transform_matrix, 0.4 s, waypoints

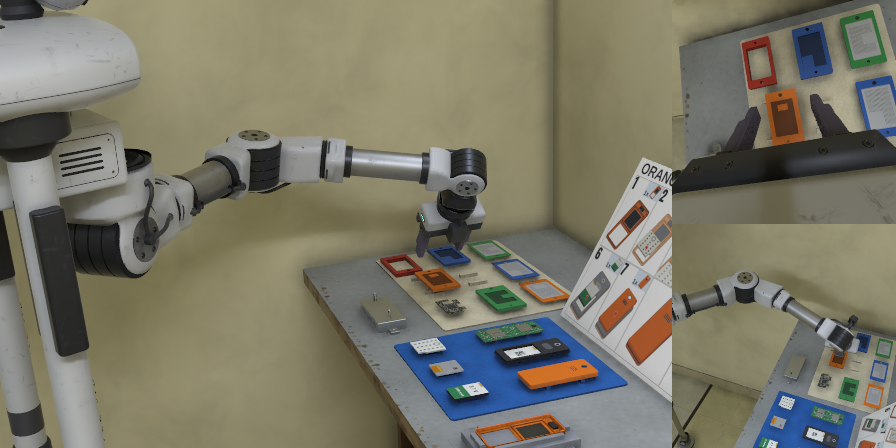R 905 133 77, 17 58 -80, 96 -28 0, 68. Base. Camera -154 -1206 703, 50 81 -32, 83 -55 -7
matrix: 0.222 0.960 0.169 0.905 0.766 -0.278 0.579 0.133 0.603 0.001 -0.798 0.077; gripper: 0.068
base: 0.000 0.000 0.000

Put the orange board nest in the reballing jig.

matrix: 0.222 0.960 0.169 0.895 0.766 -0.279 0.578 0.129 0.603 0.001 -0.798 0.025
